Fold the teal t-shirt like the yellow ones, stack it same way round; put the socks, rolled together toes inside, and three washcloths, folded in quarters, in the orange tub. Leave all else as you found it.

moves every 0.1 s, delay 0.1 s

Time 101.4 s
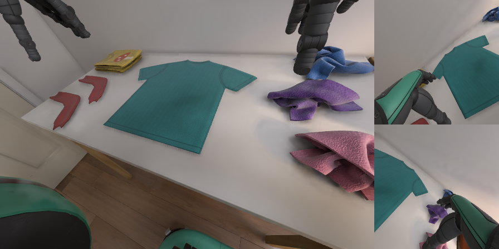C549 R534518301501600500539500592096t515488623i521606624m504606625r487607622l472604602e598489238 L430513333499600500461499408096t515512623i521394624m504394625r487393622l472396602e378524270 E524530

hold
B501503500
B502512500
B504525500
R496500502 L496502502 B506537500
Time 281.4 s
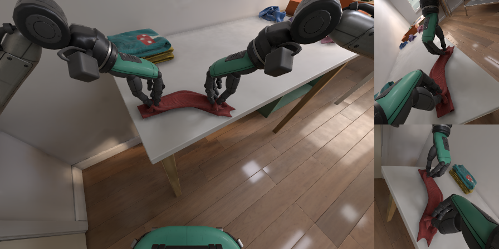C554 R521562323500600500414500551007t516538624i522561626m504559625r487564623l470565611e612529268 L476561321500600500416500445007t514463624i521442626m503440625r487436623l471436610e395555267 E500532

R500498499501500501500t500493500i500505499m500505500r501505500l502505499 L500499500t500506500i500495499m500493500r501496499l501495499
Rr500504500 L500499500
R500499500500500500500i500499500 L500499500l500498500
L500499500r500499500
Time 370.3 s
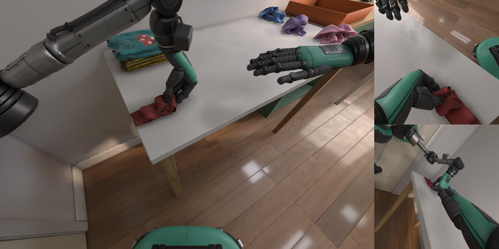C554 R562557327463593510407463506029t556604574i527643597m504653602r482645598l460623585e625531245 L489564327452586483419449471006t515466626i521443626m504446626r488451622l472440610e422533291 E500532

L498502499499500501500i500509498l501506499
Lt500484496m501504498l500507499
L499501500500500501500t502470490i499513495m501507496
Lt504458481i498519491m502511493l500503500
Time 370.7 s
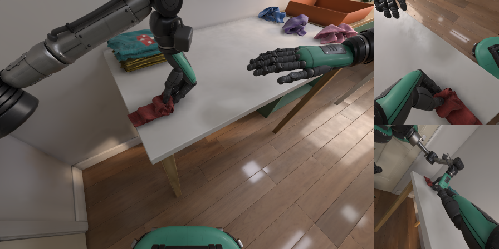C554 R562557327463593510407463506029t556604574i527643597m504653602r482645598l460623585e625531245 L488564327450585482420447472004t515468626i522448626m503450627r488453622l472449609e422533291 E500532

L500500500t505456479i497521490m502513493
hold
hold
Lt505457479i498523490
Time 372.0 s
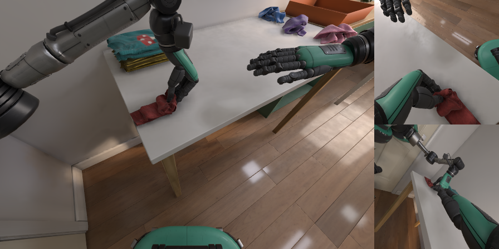C554 R562557327463593510407463506029t556604574i527643597m504653602r482645598l460623585e625531245 L491563328455588483418452470000t516464626i522446627m502451626r488454622l472451609e422533291 E500532

L509494504503499492500
L508493504504499491500
L508493503504499490500
L507493503504499489500
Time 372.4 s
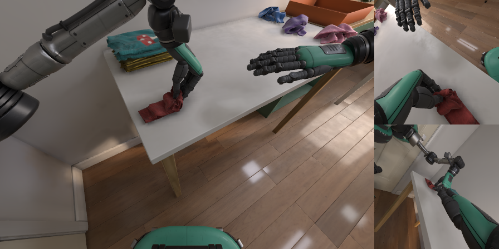C554 R562557327463593510407463506029t556604574i527643597m504653602r482645598l460623585e625531245 L495561330466593487413463467000t516463626i522446627m501450626r488454622l472451609e421534291 E500532

L507492503504499489500
L507491503505498488500
L506491502505498488500e487505494
L502492501505499488500e484506492
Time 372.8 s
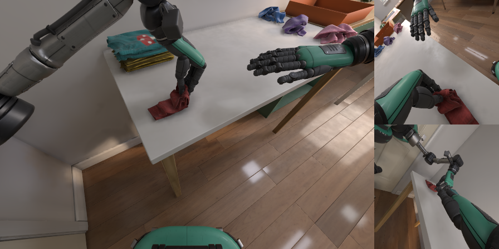C554 R562557327463593510407463506029t556604574i527643597m504653602r482645598l460623585e625531245 L499558331482598493409480463000t516463626i522445627m501450626r488453622l472451609e418537289 E500532

L500493500505499487500
L498493498505498487500
L497494498505498488500
L496494498505499488500m504513493
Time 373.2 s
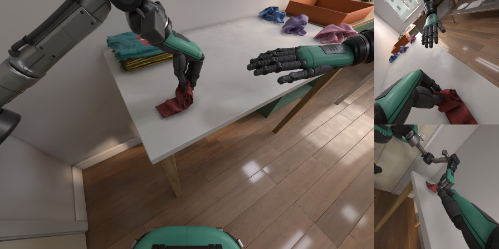C554 R562556327463593510407463506029t556604574i527643597m504653602r482645598l460623585e625531245 L500555332500600500408501461000t516462626i522445627m501450627r488453622l472451609e411540285 E500532

L495495497505499488500
L495496497505499488500
L495497497505499488500
L494499497505499488500
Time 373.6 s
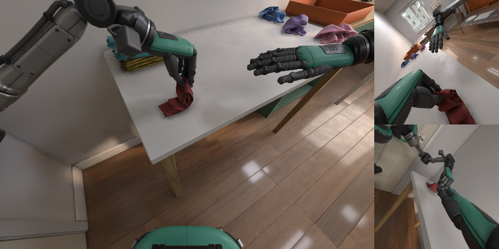C554 R562556327463593510407463506029t556604574i527643597m504653602r482645598l460623585e625531245 L499553331518598509411520460000t516462626i522445627m501450627r488453622l472451609e403545279 E500532

L493500496505498489500
L492500496504498490500
L492501496504499490500
L492501496504499491500
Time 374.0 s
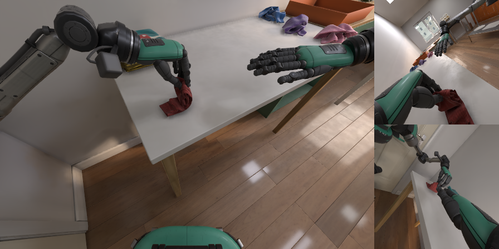C554 R562556327463593510407463506029t556604574i527643597m504653602r482645598l460623585e625531245 L497553330533593516416537460000t516462626i522444627m501450627r488453622l472451609e396550271 E500532

L491501495504499492500
L492501495504499492500
L493502496503499493500
L496501498
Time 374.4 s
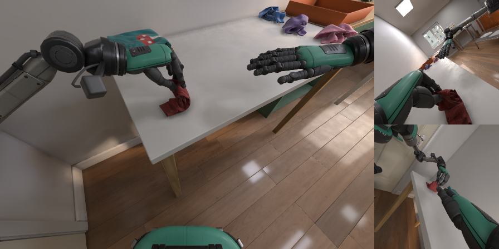C554 R562557327463593510407463506029t556604574i527643597m504653602r482645598l460623585e625531245 L494553328545587522422550462000t516461626i522444627m501450627r488453622l472451609e390553262 E500532

hold
hold
hold
L498500497501499498500
L495502494502498496500e490497487
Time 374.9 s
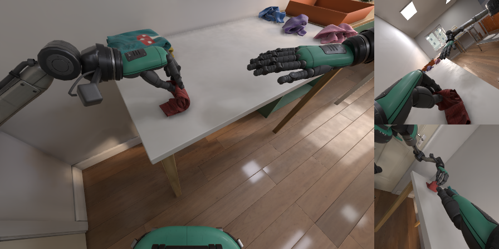C554 R562557327463593510407463506029t556604574i527643597m504653602r482645598l460623585e625531245 L493554328547585523424553462000t516461626i522444627m501450627r488453622l472451609e389554260 E500532

L493503493503497495500
L493504492503497494500
L494505492503497494500
L494506492503498495500
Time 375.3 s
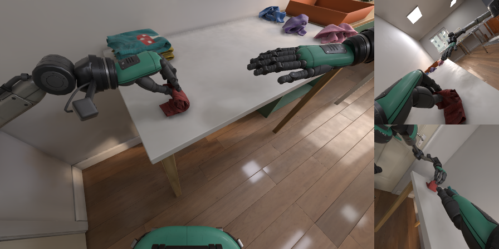C554 R562556327463593510407463506029t556604574i527643597m504653602r482645598l460623585e625531245 L491554326551581528429558461000t516461626i522444627m501450627r488453622l472451609e384553253 E500532

L495506493502498496500
L495507494502498496500
L496507495501498497500
L497506495501498498500
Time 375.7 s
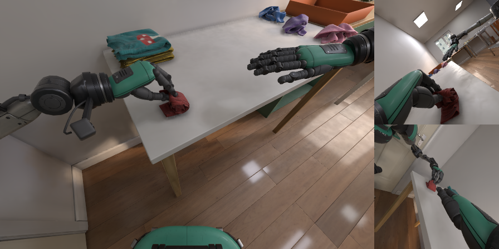C554 R562556327463593510407463506029t556604574i527643597m504653602r482645598l460623585e625531245 L489557323556576533434565461000t516461625i522444627m501450627r488453622l472451609e381552246 E500532

hold
L500501499
hold
hold
hold
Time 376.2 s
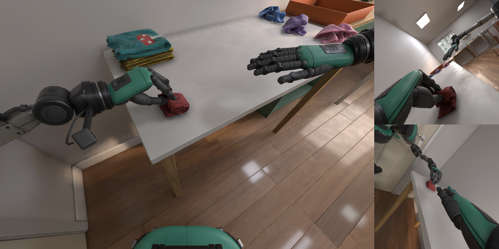C554 R562556327463593510407463506029t556604574i527643597m504653602r482645598l460623585e625531245 L488559322557574535437567461000t516461625i522444627m501450627r488453622l472451609e380551244 E500532

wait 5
Lt504464482i497524490m504512493r500498500l500499500
Lt502480491i498512495m503503496r499493500l499494501
Lt500501497i499497498m501491498r500485500l499487501
Lt499511499i499495498m500485500r500484500l500485501
Lt499513500i499490498m500487499l500490500
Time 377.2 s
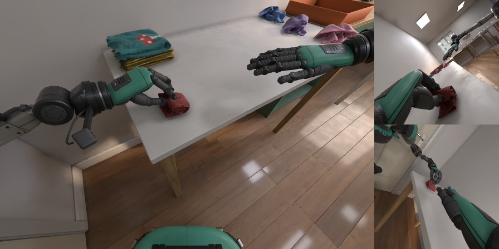C554 R562556327463593510407463506029t556604574i527643597m504653602r482645598l460623585e625531245 L488559322557574535437567461004t516461624i522441627m503444626r487444622l471443610e380551244 E500532

Lt499512500i499491498r500493500l501494499
Lt499505500i500495500m500499499r500497500l501496499
Lt499500500i500500501
Lt500497500i500497501r500501500l500499500
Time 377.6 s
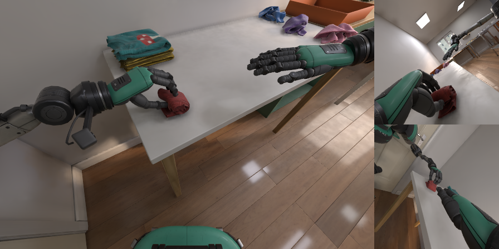C554 R562556327463593510407463506029t556604574i527643597m504653602r482645598l460623585e625531245 L488559322557574535437567461026t515474624i521433625m504433626r487434622l472434609e380551244 E500532

Lt501492499i500500499m500502499r500504500l500503500
L499499499t501489498i500502499m500503499
L498498498499500501500t501492498
L497497498499500502500t500496499
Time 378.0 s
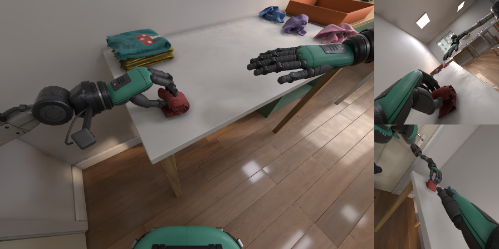C554 R562556327463593510407463506029t556604574i527643597m504653602r482645598l460623585e625531245 L487559321557574535437567461015t515465623i521434625m504436625r487438622l472435609e380551244 E500532

L496497498499500503500t500500501r500501500l500501500
L496496498498500503500t500502501i500499500
L497495498498501503500t500502501r500501500l500501500
L497495498498501504500r500501500l500502500
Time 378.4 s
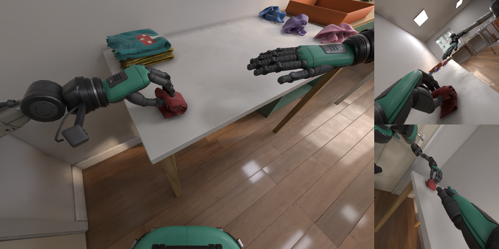C554 R562556327463593510407463506029t556604574i527643597m504653602r482645598l460623585e625531245 L486557320554577533434563459014t515465623i521434625m504437625r487439622l472437609e379549244 E500532

L498494499497501505500t500502500r500501500
L498493499497502506500l500501500
L499493500497502506500
L499493500497501505500t500501501
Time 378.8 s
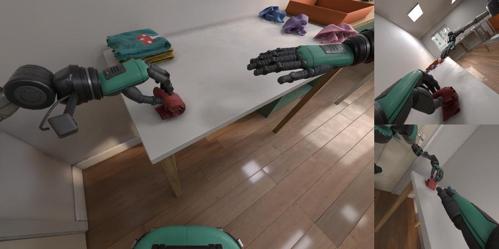C554 R562556327463593510407463506029t556604574i527643597m504653602r482645598l460623585e625531245 L485556320549582529429557458016t515466624i521434625m504437625r487440622l472438609e379547246 E500532

L499494500497501505500
L500495500498501504500
Lt500504500i500501501m500498501r500494500l500494500
hold
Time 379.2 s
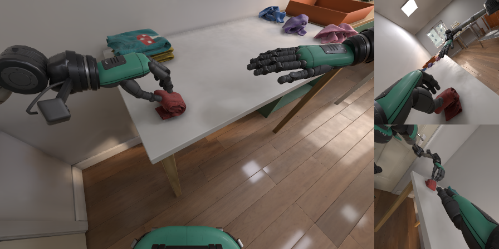C554 R562556327463593510407463506029t556604574i527643597m504653602r482645598l460623585e625531245 L484553320543587525425550458017t515467624i521434625m504437625r487440622l472438609e380547249 E500532

Lt500504500
Lm500499500
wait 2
L499499499r500501500
L497499498499500501500t500505500i500495500m500495500r500495500l500494500
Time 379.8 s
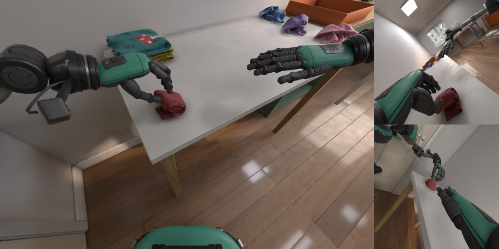C554 R562556327463593510407463506029t556604574i527643597m504653602r482645598l460623585e625531245 L484553320543587525425550457022t515472624i521435626m504435625r487434622l472432609e381547250 E500532

L495499497498500503500t500509500i500491500m500491500r500491500l500491500
L493498496497500504500
L492497495497500504500
L492497495497500506500
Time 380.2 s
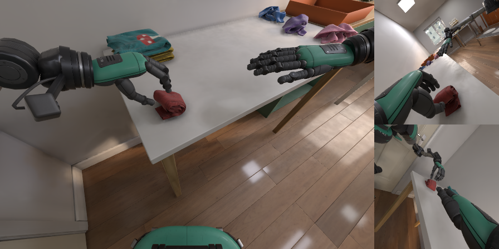C554 R562556327463593510407463506029t556604574i527643597m504653602r482645598l460623585e625531245 L482553318540589522423545456038t515480624i521426626m504426625r487426622l472424609e380546249 E500532

L493496495496500508500
L493495496495500508500
L494495496495500508500
L495494497496500507500
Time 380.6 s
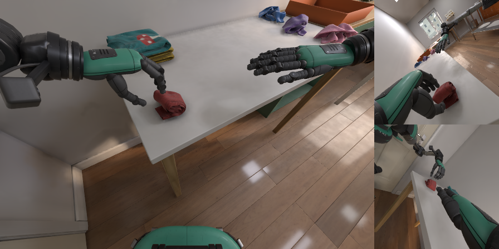C554 R562556327463593510407463506029t556604574i527643597m504653602r482645598l460623585e625531245 L478551317531593518419536454040t515480624i521426626m504426625r487425622l472424609e380543251 E500532

L495494497497500506500
L497496498498500504500
hold
hold
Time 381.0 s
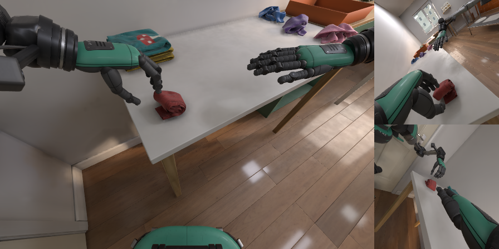C554 R562556327463593510407463506029t556604574i527643597m504653602r482645598l460623585e625531245 L476549315523597513416526452040t515480624i521426626m504426625r487425622l472423609e381542254 E500532

hold
Rt511492504i499496505m500498502
Rt523467520i497487513m500488510r501495506l501499502
Rt514437538i495471523m500473518r503482515l503495506
Rt480414545i496470521m500461519r504477518l507489512
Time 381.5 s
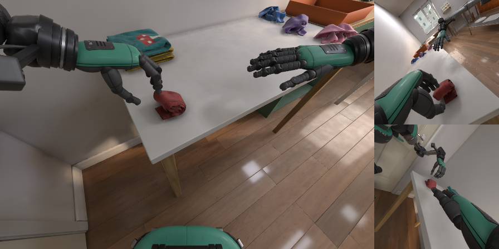C554 R562556327463593510407463506034t566595580i526639602m504650606r482644599l460623585e625531245 L476549315523597513416526452040t515480624i521426626m504426625r487425622l472423609e381542254 E500532

Rt442413531i497479513m499471512r504471517l509488512
Rt449443513i499487506m499482505l508486511
Rt465470499m500491501r501486505l505491506
Rt488489497l502496503
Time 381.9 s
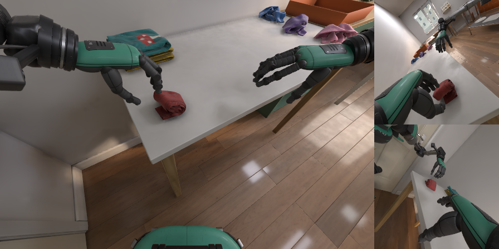C554 R562556327463593510407463506096t525495625i521607624m504611625r487611621l470608600e625531245 L476549315523597513416526452040t515480624i521426626m504426625r487425622l472423609e381542254 E500532

R499499500t493502500i500498501m500494501r500494501l501497502
R495497500500499499500t496505501i500495501m500494501r500494500l501496503 L498498499499500501500
R490495500500497498500m500494501r500494500 L495496500499499501500
R485493499499496498500i500496500m500496500r500495500 L493494500499498501500
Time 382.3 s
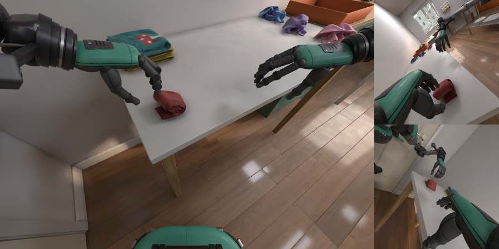C554 R561556327464593510407463506095t516493624i521603625m504604626r487604622l472603603e625531246 L476549315522597512416525452040t515480624i521426626m504426625r487425622l472423609e381542254 E500532

R482491499499496497500i500501500m500501500r500497500l500497502 L492494500499497502500
R479489499499496496500t500506501i500498501m500501500 L491492500499496502500
R477489499498495496500t500501500i500499500m500499500l500499501 L489491500498496502500
R473488499498495496500t500503500i500498500m500499499l500499500 L487491500498496503500
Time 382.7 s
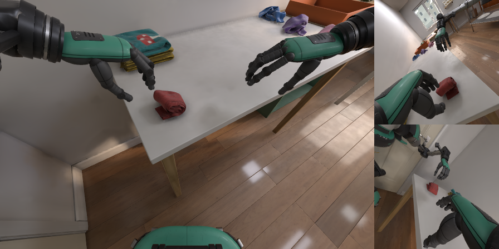C554 R552552326468595506405468500088t515497625i521599626m504602626r487599621l472599605e622531251 L472546315519597512418522447040t515480624i521426626m504426625r487425622l472423609e380540253 E500532

R471489499498494495500t500509502i500496501m500497500 L487491501498496503500
R469489498499494495500t501518501i500491501m500495500e486493524 L486490501498495503500
R468491498499493495500t500496499i500501499m500498500e484492524 L485490501498495503500
R466492498498493495500 L485490500498495503500
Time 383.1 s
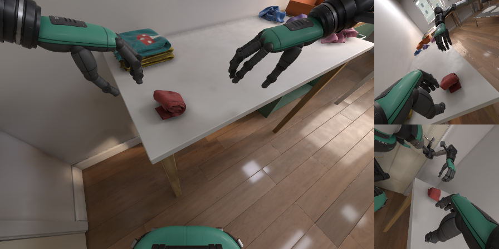C554 R540547325475597501404475492071t515509627i521592627m504597626r487599621l473595607e617530261 L466542316514599510421517441040t515480624i521426626m504426625r487425622l472423609e380538253 E500532

R465495498499492495500 L484491501498495503500
R463497497500491496500 L484491502498494503500
R462497496501491496500 L484491502498493503500
R461497495501490496500e475493523 L483491502498493502500
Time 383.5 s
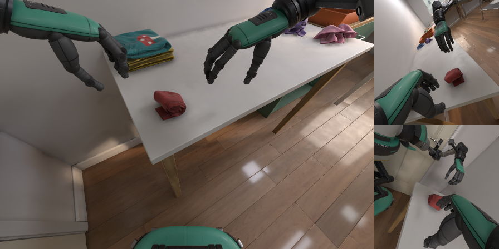C554 R524546325482598496404481480087t515496624i521598625m504598625r487599621l473595607e608528273 L459539316509599508426512434040t515480624i521426626m504426625r487425622l472423609e379535251 E500532

R461498495501490497500e473492522 L483491502498493502500
R463498495501490497500e472494520 L483492503497493502500
R465498495502491497500e471494518 L484492503498493502500
R468499496502491497500e472495516 L485494502498494502500
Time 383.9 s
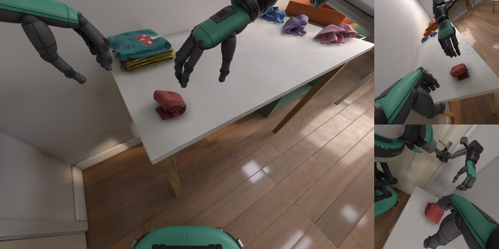C554 R508545322488599495407487466087t515496624i521598625m504598625r487599621l473595607e596525283 L451535317506600505433507426040t515480624i521426626m504426625r487425622l472423609e378533250 E500532

R471499497501491498500e473495514 L486494501498494502500
R475501498501492498500 L488495501498494502500
R479502498501493498500 L489495501498494502500
R483507498501495498500 L490496500498495502500
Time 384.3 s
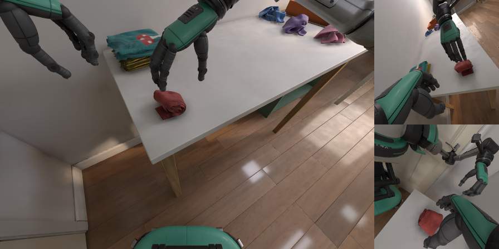C554 R498545321492600496411490455087t515496624i521598625m504598625r487599621l473595607e584523289 L446533318503600503439504421040t515480624i521426626m504426625r487425622l472423609e377531249 E500532

R487512499502495498500 L492496500498496502500
R490514500501496498500 L493497500499497502500
R493513499501497499500 L495498500499497501500
R496508499
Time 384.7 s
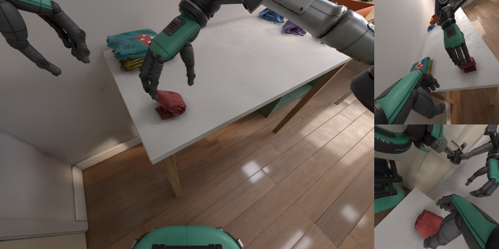C554 R491550321495600497415494448087t515496624i521598625m504598625r487599621l473595607e577524291 L441531318500600500445500417040t515480624i521426626m504426625r487425622l472423609e377530250 E500532

hold
hold
R500502500
R500506500499500501500
R500510500498500502500 L500500500
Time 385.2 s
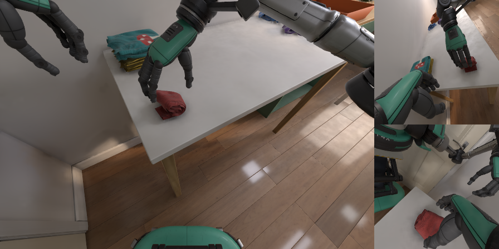C554 R490552321495600498415495447087t515496624i521598625m504598625r487599621l473595607e577525292 L441531318500600500446500416040t515480624i521426626m504426625r487425622l472423609e377530250 E500532

R501512500498499502500
R501514500499499502500e503506499
R500513500499500502500
R500511500499500502500
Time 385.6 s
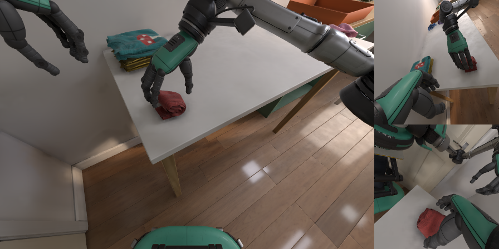C554 R490557321492600495416491447087t515496624i521598625m504598625r487599621l473595607e578528291 L441531318500600500446500416040t515480624i521426626m504426625r487425622l472423609e377530250 E500532

R500509500499499502500
R500505500
hold
hold
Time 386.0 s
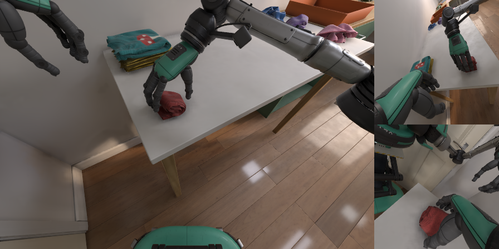C554 R490561321490599494417488446087t515496624i521598625m504598625r487599621l473595607e578531291 L441531318500600500446500416040t515480624i521426626m504426625r487425622l472423609e377530250 E500532

hold
R500500500500501499500t500505500i500493500m500494500r500494500l500493502
R500500500501501498500t500511500i500488500m500489500r500488500l500488502
R499500500502500497500t500512500i500487500m500488500r500488500l500487502
Rt500511500i500487500m500488500r500488500l500491500
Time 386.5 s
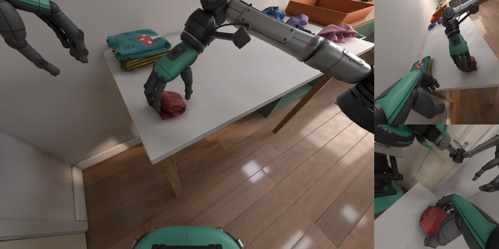C554 R490561321491599494416490447077t515500625i521592625m504593625r487593621l473588610e578530291 L441531318500600500446500416040t515480624i521426626m504426625r487425622l472423609e377530250 E500532

R500499499501500498500t500511500i500487500m500488500r500488500l500491499
R501499500502500497500t500510500i500488500m500488500r500488500l500490500
R500500500502500497500t500510500i500488500m500488500r500488500l500491500
R499500499502500498500t500510500i500493500m500489500r500489500l500495500
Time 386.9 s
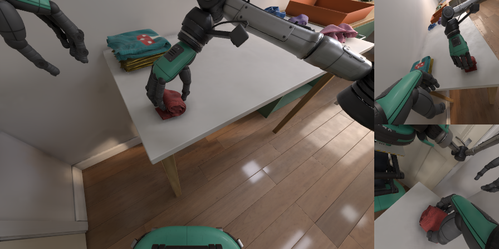C554 R490561321494600496416493447051t515512625i521578625m504579625r487580621l473576609e577529291 L441531318500600500446500416040t515480624i521426626m504426625r487425622l472423609e377530250 E500532

R500500499502500498500t500510500i500495500m500495500r500495500
R500499500501500498500t501500500i500499500m500499500r500494500l500497500
R500499500501500497500t501512497i500491498m500496499r500493500l500494500
R500500500502500497500t502524492i499484496m500491497r500492500l500494500
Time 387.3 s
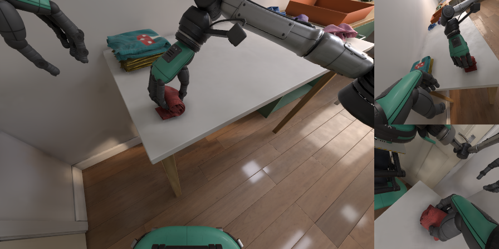C554 R490562321498600499416498446029t515524625i521568625m504568625r487568622l473569609e577528292 L441531318500600500446500416040t515480624i521426626m504426625r487425622l472423609e377530250 E500532

R500500499502500498500t503528490i499483495m500490497
R500500499501500498500t502517494i500490497r500496500l500496500
R500500500501500497500t501507498i500494499m500497500r500497500
R500500500502500497500t501503500i500495500m500498501r500497500l500497500
